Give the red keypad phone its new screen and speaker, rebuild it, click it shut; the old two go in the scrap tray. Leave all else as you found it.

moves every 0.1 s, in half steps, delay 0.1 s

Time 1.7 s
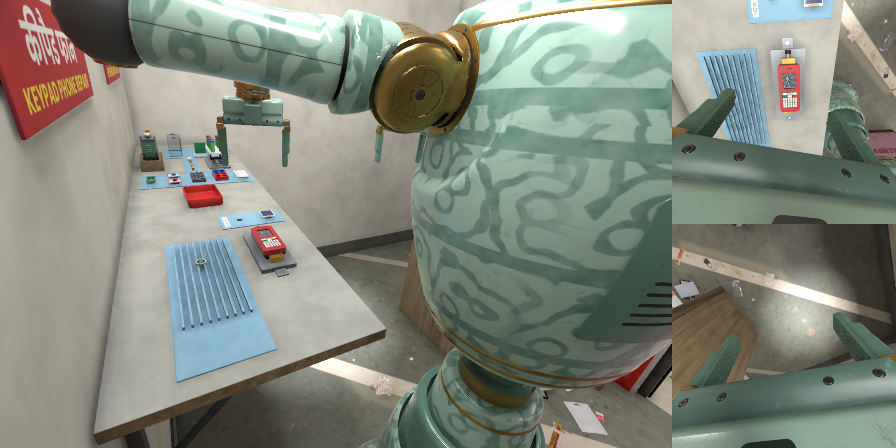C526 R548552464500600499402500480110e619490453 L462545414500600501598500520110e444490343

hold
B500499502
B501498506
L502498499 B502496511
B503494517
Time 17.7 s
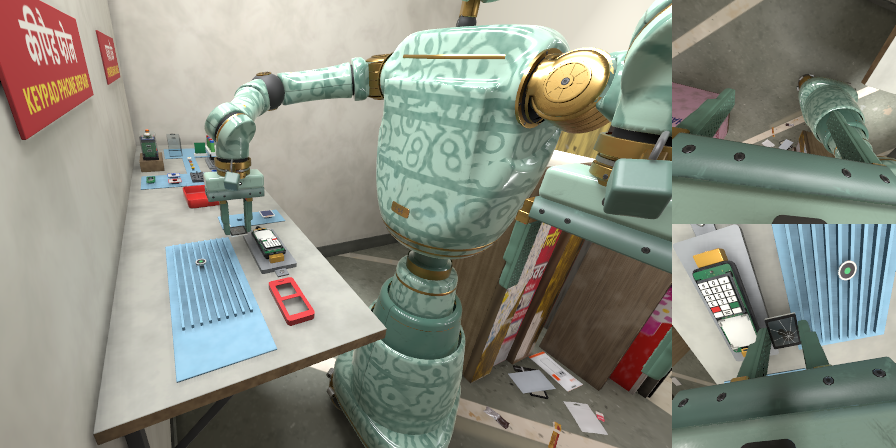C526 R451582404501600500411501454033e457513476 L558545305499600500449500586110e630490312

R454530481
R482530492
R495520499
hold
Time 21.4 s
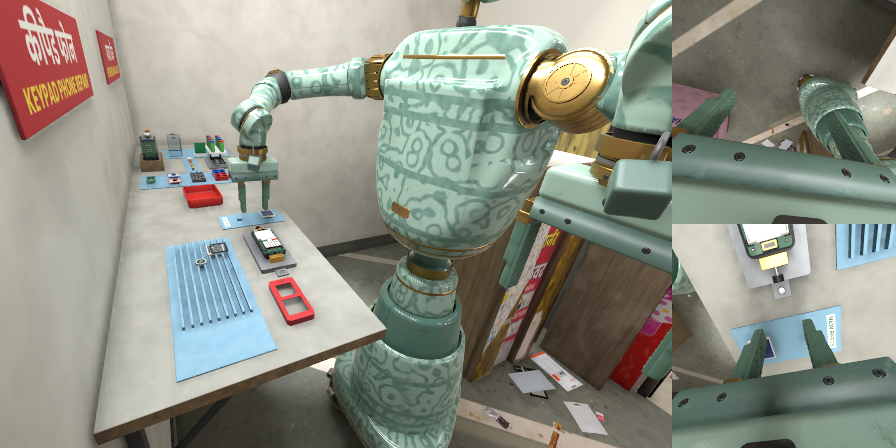C526 R456583439500600499411500454044e459511507 L558545305499600500449500586110e630490312

R518526563
R510528533
R505518513
hold
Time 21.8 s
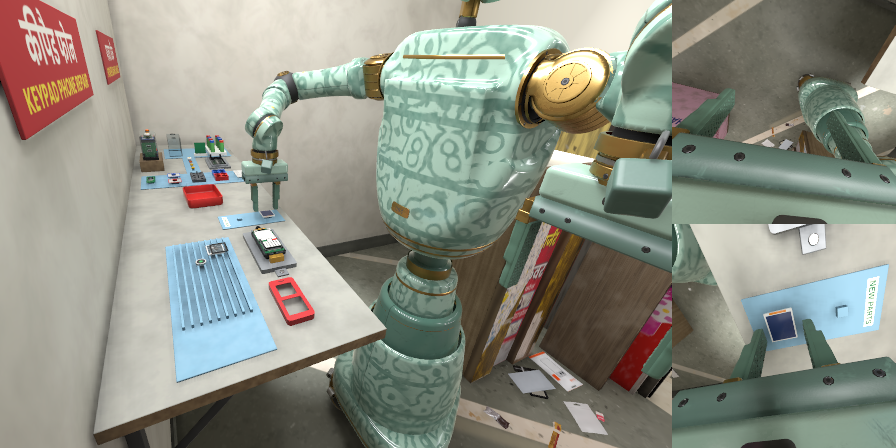C526 R460588451500600500411500454044e464512520 L558545305499600500449500586110e630490312

hold
hold
R502510499
R503520498
R504514500
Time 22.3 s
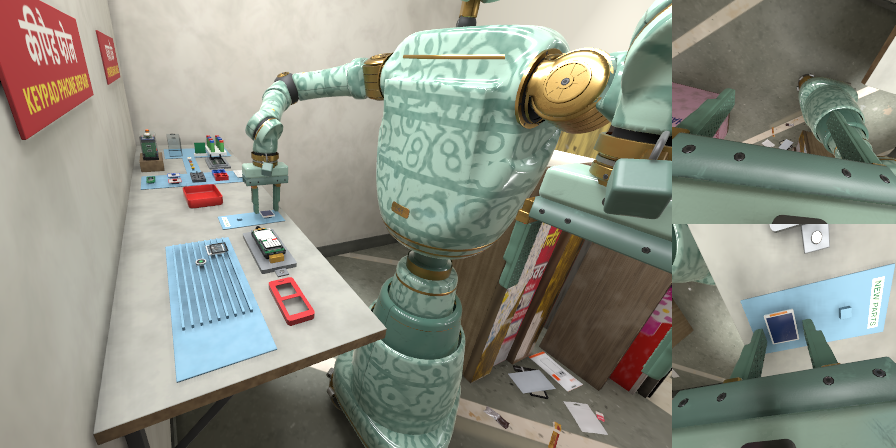C526 R460590451500600500411500454044e464513520 L558545305499600500449500586110e630490312

hold
hold
R500500500500500500497
R500500500500500500496
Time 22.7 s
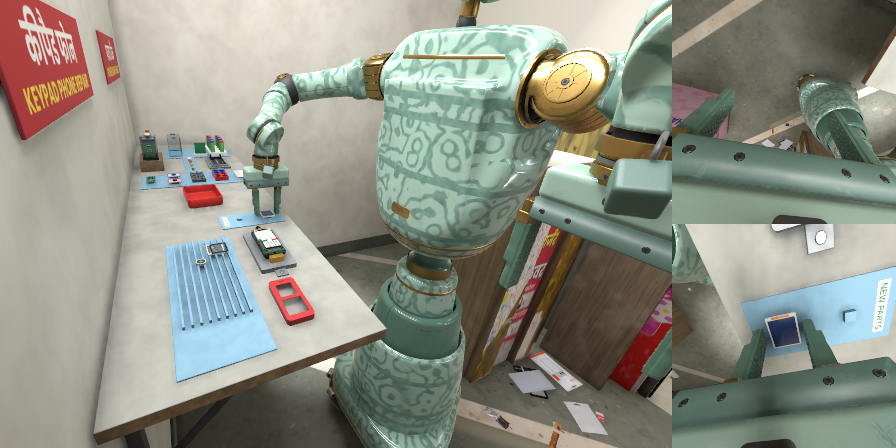C526 R461591451500600500411500454044e464514519 L558545305499600500449500586110e630490312

R500500500500500500497
hold
R500498500500500500497
hold
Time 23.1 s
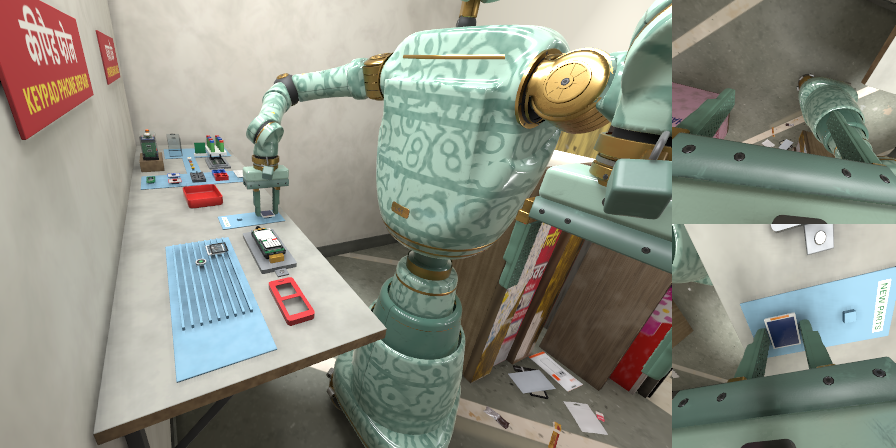C526 R460591451501600500411501454034e464514519 L558545305499600500449500586110e630490312

R500500500500500500497
hold
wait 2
R501492502
R502482499
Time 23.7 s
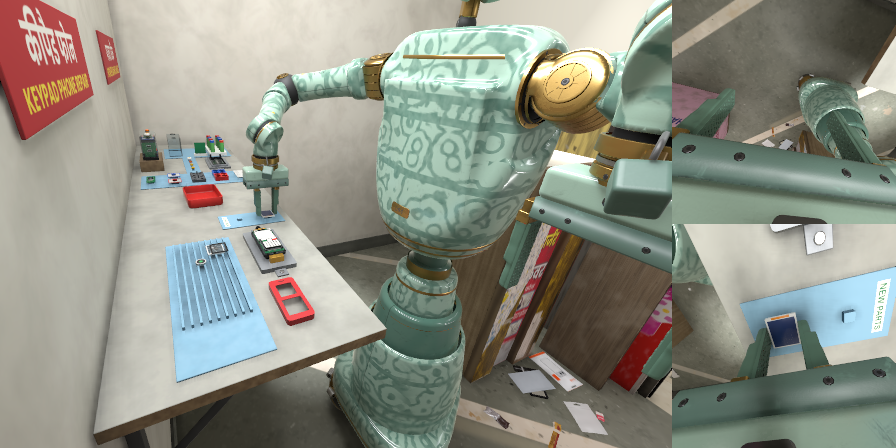C526 R460591451501600500411501454033e464514519 L558545305499600500449500586110e630490312

R502468492
R504456479
R509456448
R513466419
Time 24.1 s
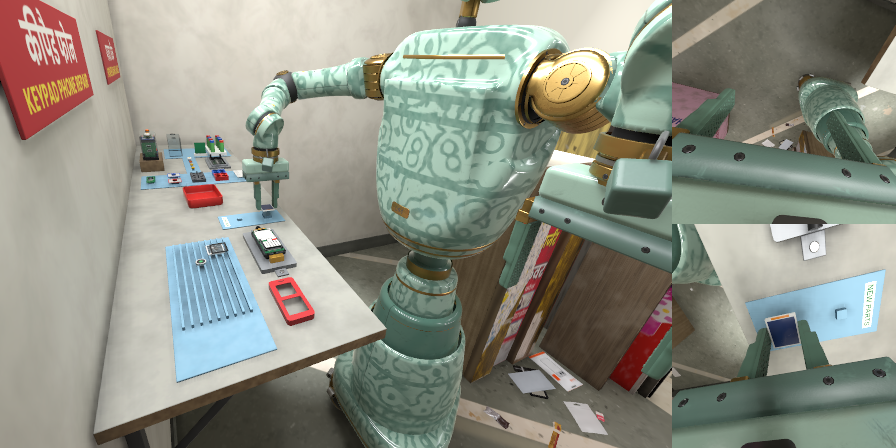C526 R461584449501600500411500454033e463511518 L558545305499600500449500586110e630490312

R514480401
R517492395
R517502395
R517508402
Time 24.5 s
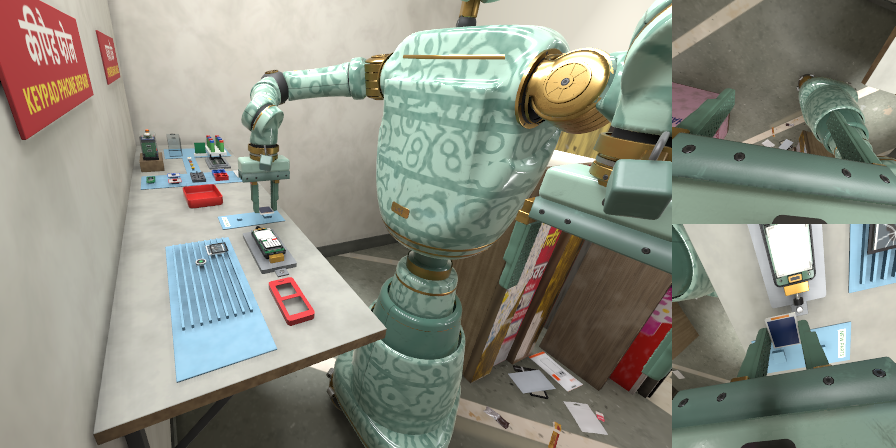C526 R464580428501600501411501454033e457512498 L558545305500600500449500586110e630490312

R514516429
R508520458
R503514485
R501506497
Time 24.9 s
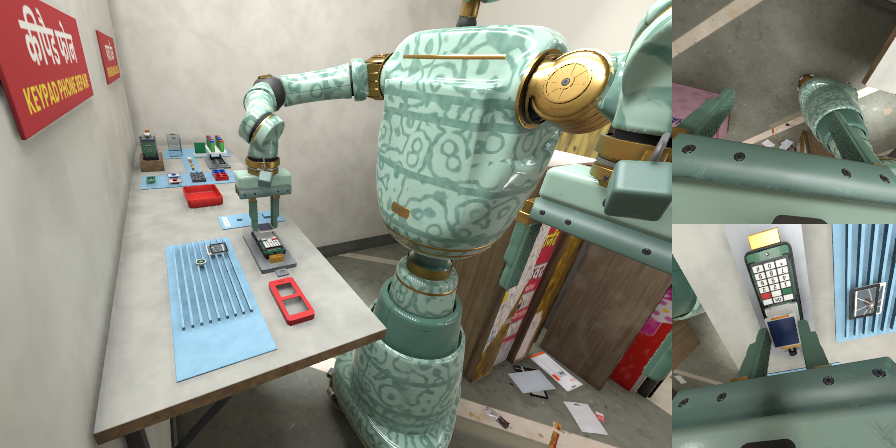C526 R467583412501600501411501454033e457515482 L558545305500600500449500586110e630490312

hold
hold
R499502503
R499506503
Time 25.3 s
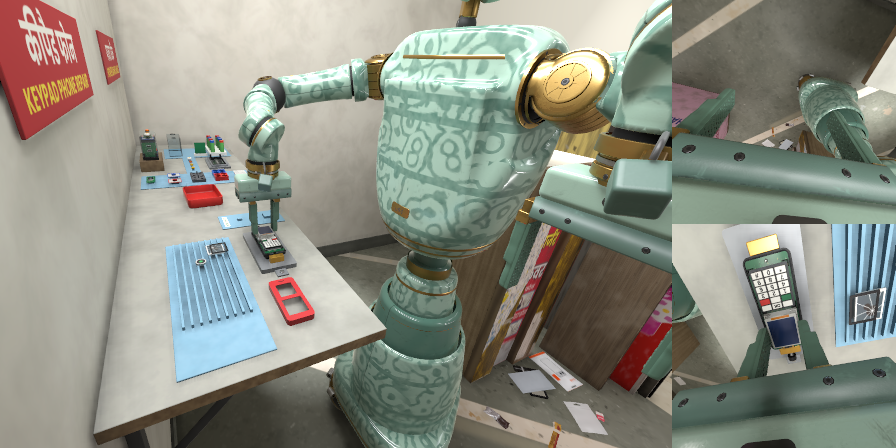C526 R467584411501600500411501454033e457516481 L558545305499600500449500586110e630490312

R500506500
R500506500
R500506500
R500504500
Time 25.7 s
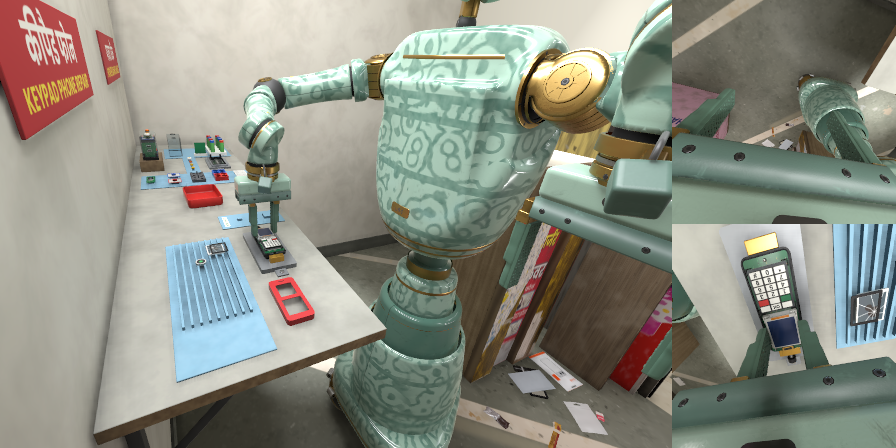C526 R467585411501600500411501454033e457517481 L558545305499600500449500586110e630490312

hold
R501500502
hold
hold
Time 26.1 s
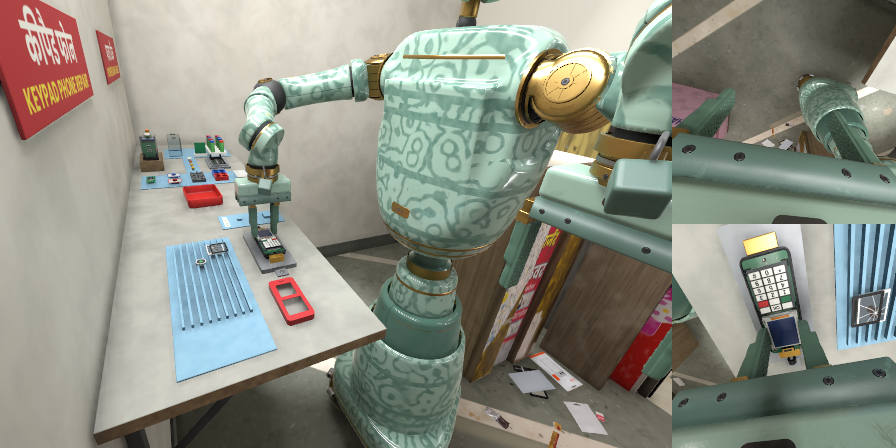C526 R467586411501600500411501454033e457517481 L558545305499600500449500586110e630490312

R500500500500500500507
hold
R502498499
R503488501
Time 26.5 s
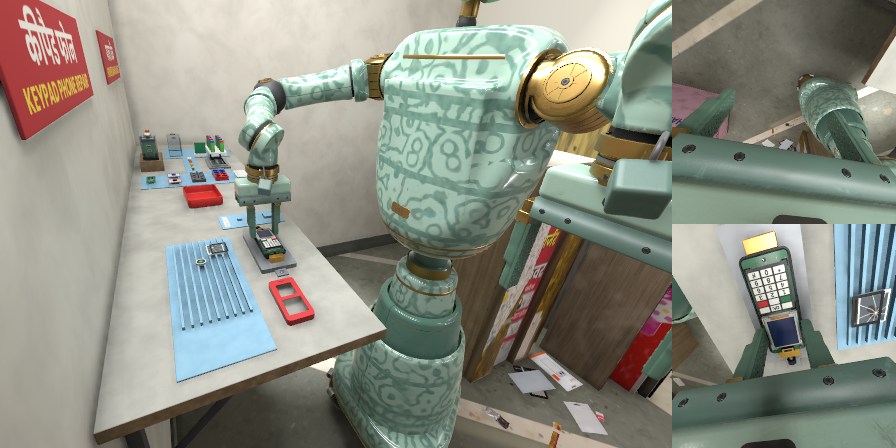C526 R467586411501600500411501454040e457517481 L558545305499600500449500586110e630490312

R497478499
R482480492
R462486483
R439492471
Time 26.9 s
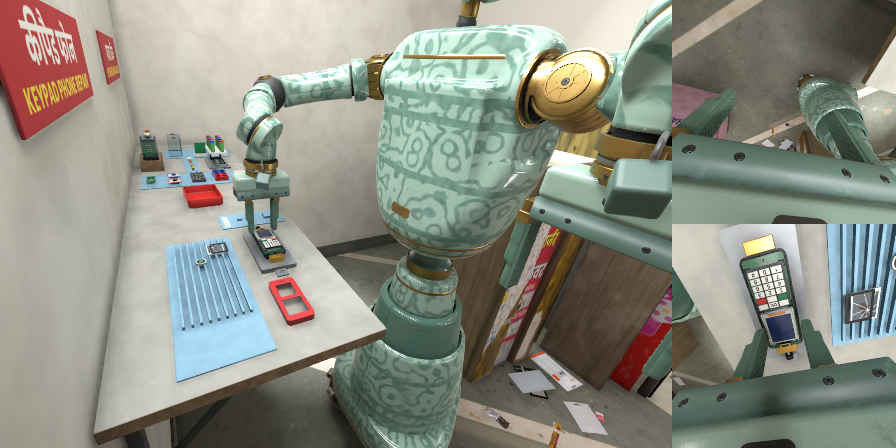C526 R465583410501600500411501454040e457515481 L558545305499600500449500586110e630490312

R423498464
R423510464
R433522468
R457528481
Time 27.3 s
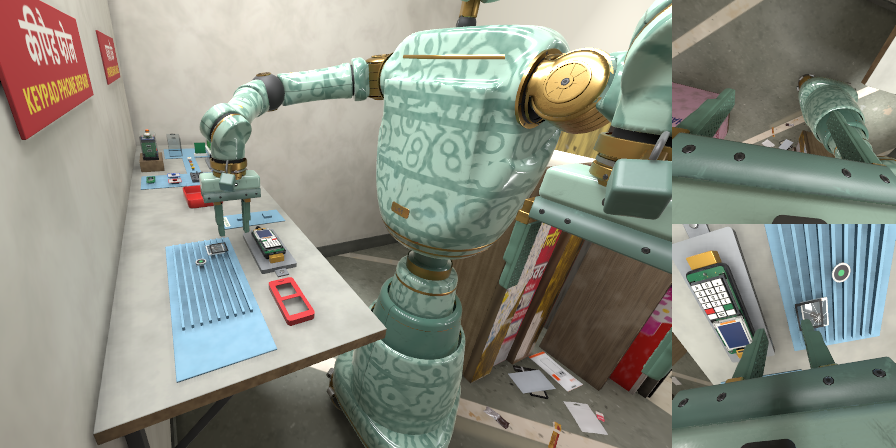C526 R450583403501600500411501454040e457514473 L558545305499600500449500586110e630490312

R482528492
R495518499
hold
hold
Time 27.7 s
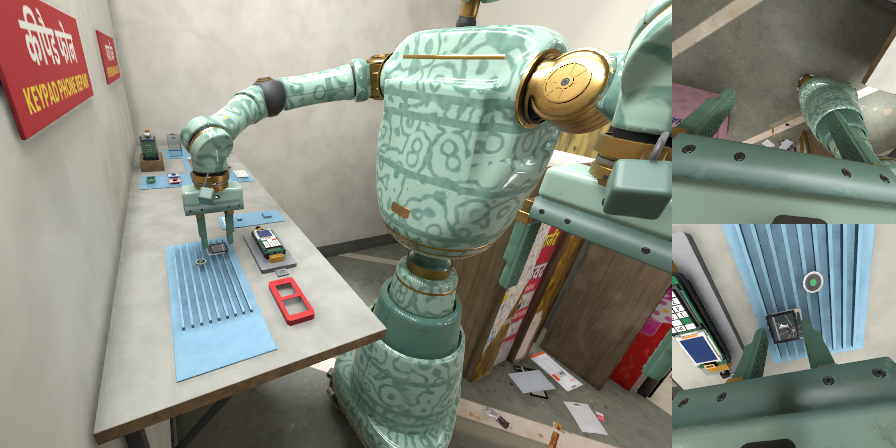C526 R444588400501600500411501454040e459516468 L558545305500600500449500586110e630490312

hold
R501510502
R501518502
R501512502
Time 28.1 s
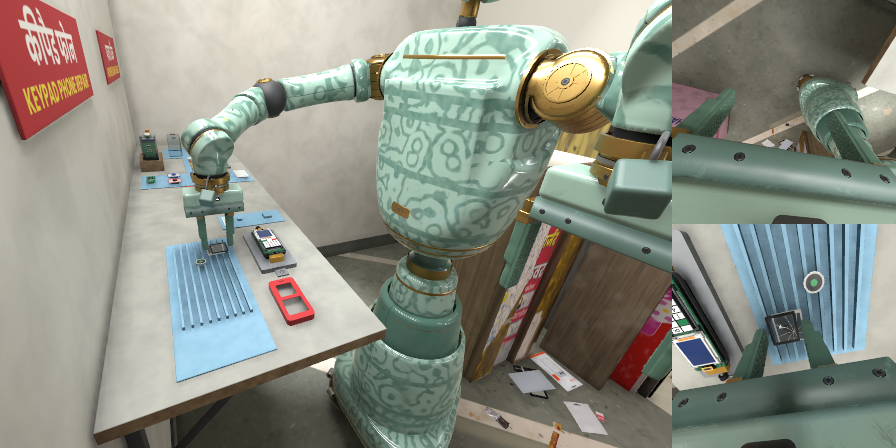C526 R444590400501600500411501454040e459517469 L558545305499600500449500586110e630490312

hold
R501502502500500500497
hold
R501502502500500500497
